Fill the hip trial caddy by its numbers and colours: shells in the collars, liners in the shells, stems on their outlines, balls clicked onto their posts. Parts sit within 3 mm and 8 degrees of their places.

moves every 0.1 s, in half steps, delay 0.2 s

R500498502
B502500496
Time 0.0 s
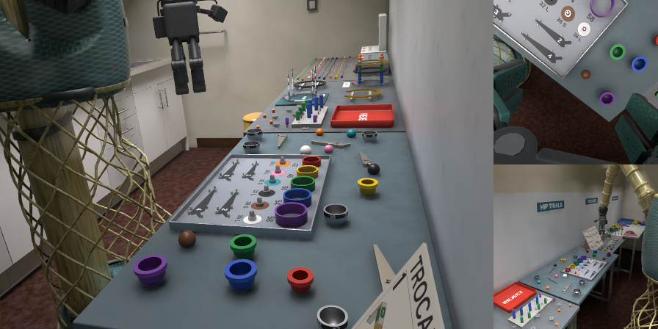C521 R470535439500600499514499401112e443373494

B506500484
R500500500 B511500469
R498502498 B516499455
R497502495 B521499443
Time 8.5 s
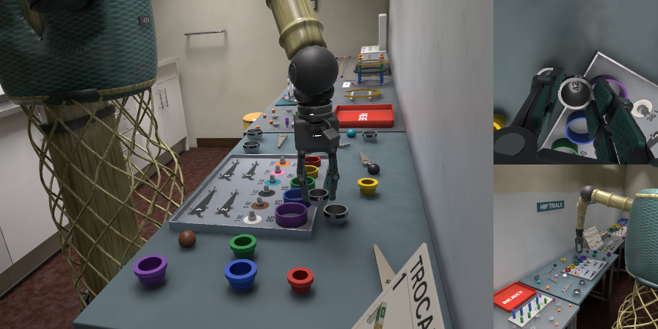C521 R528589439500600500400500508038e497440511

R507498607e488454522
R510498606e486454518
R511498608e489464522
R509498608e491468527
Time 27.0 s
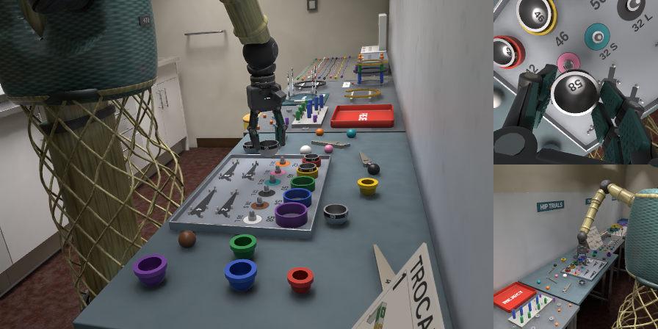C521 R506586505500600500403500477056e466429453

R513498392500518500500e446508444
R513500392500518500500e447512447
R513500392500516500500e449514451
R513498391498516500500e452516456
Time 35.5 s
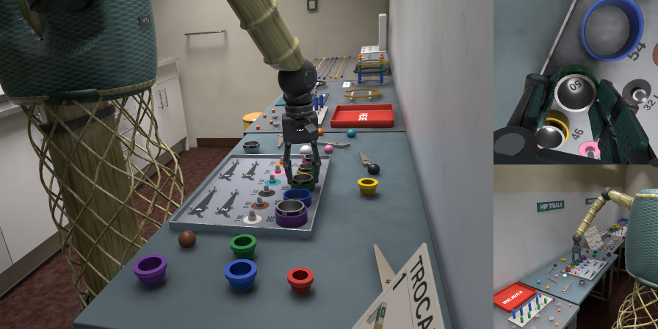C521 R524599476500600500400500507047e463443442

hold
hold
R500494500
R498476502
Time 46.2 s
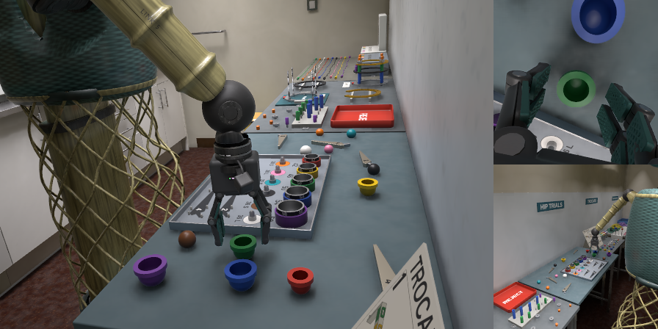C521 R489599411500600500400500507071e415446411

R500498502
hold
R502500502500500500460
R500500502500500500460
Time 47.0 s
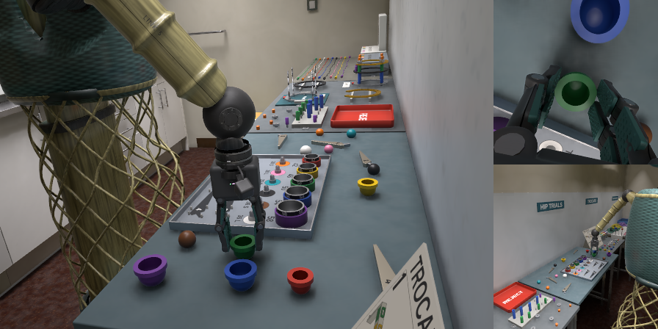C521 R489600411500600500400500507047e416447411

R503456507500500500490e478478498
R513438525e487462506
R523434547e503452515
R537446569e528460522
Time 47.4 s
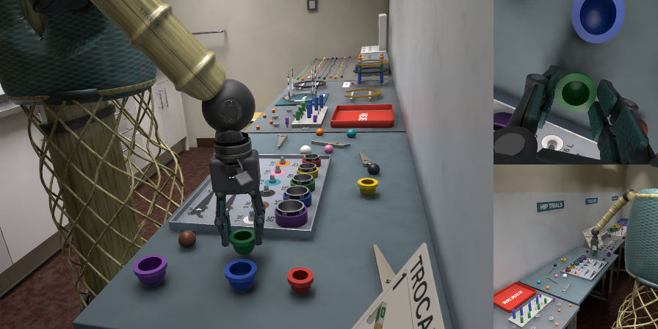C521 R489596411500600500400500507047e413444411

R543466584e549470528
R547484591e566476536
R548494589e568484536
R546498589e568490538
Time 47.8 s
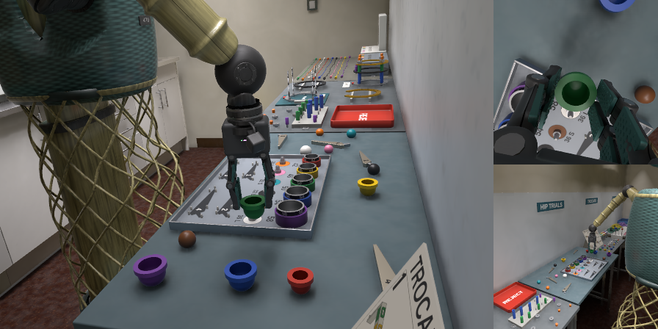C521 R496585425500600500400500507047e419436415

R547498591e568490540
R547500593e569494542
R549498593e568494546
R547502591e568498548
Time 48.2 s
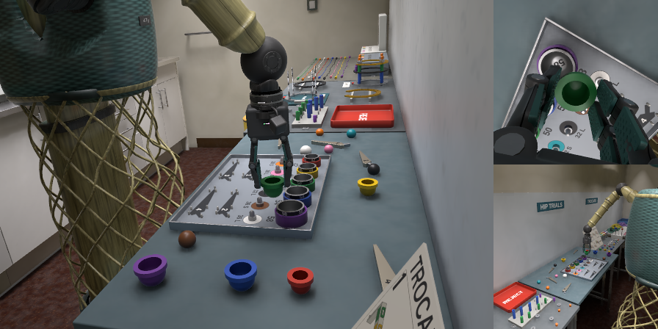C521 R508584446500600500400500507047e438432426

R546502589e564500547
R545506584e562504547
R540510577e556508546
R530514557e544512535
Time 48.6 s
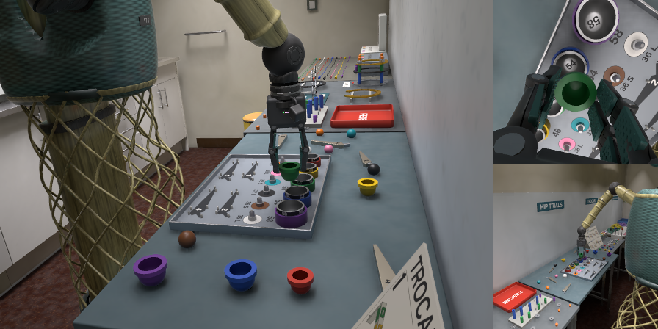C521 R517585463500600500400500507047e449431435

R520516534e530512522
R509512516e515508509
Re504504503
hold
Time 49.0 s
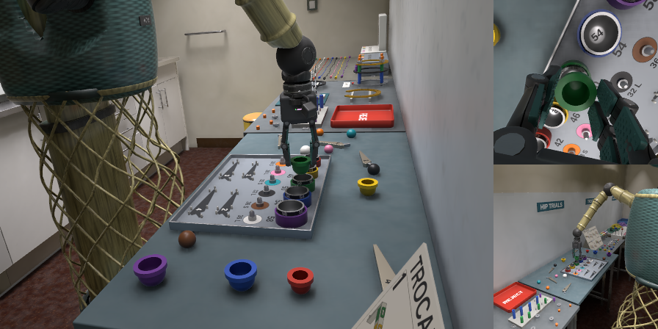C521 R524588476499600500400499507047e460434443

hold
R500520500
R500540500e517526505
R500546500e516528503
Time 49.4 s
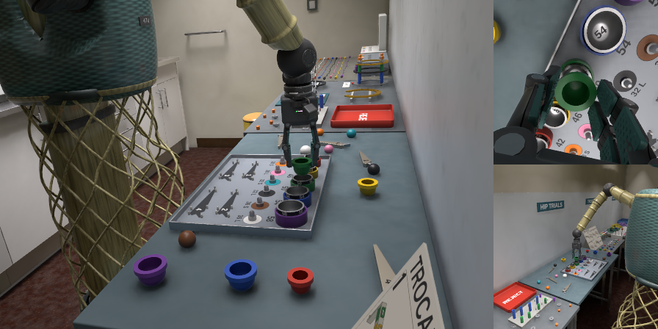C521 R524588476500600500400500507047e461435443

R500534500e512522502
R498518502e506512501
hold
hold
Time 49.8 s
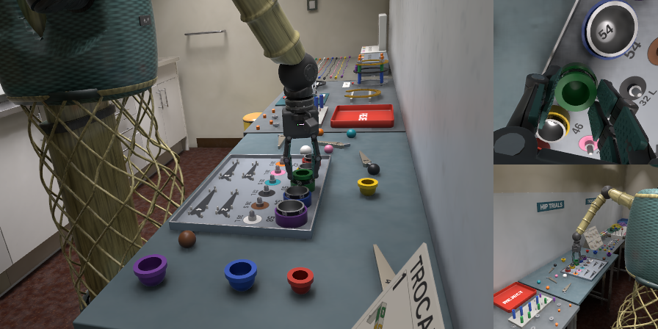C521 R524597476500600500400500507047e464440444

hold
R500500500500500500531
hold
hold
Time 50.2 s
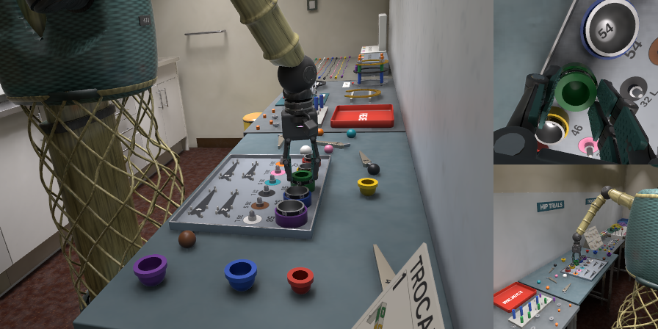C521 R524597476500600500400500507047e464440444

hold
R500496500
R497482495
R486468487
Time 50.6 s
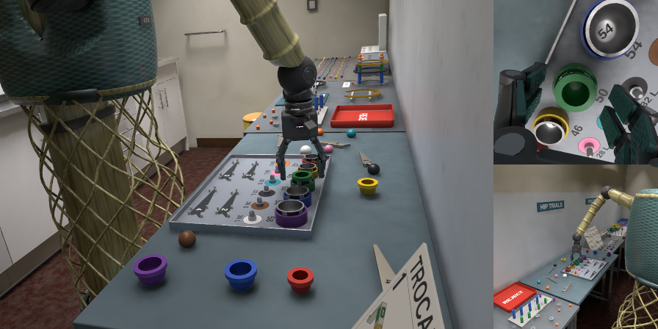C521 R524597476500600500400500507078e464440444

R463472462e457474469
R439486437e440482452
R428496423e433486446
R426500422e432488450
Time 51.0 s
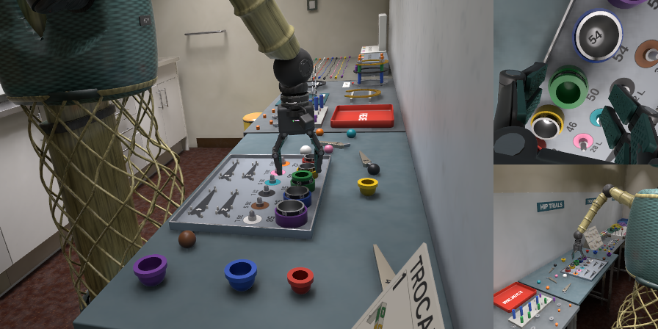C521 R520592472500600500400500507078e459436441

R425500424e430492452
R427500426e430494453
R428498423e425494455
R426500422e423496456
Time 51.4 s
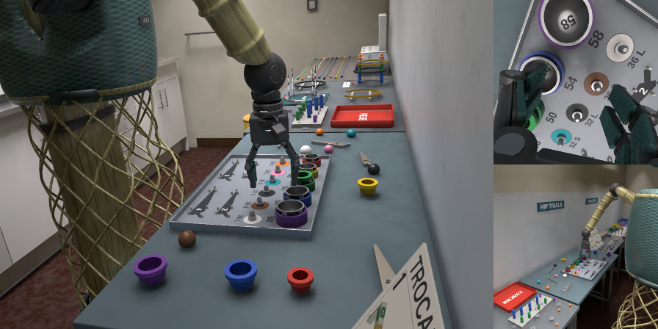C521 R502592454500600500400500507078e440433427

R426500422e419500457
R428498423e416500459
R425500424e414502463
R427500424e415504467
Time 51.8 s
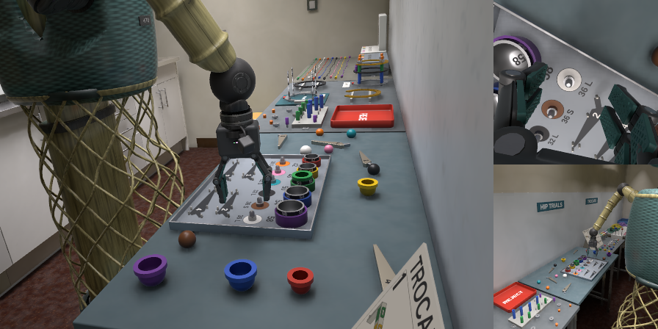C521 R486592437500600500400500507078e421433417

R425500424e410506468
R428498423e410506472
R428500423e411510476
R427502424e412510481
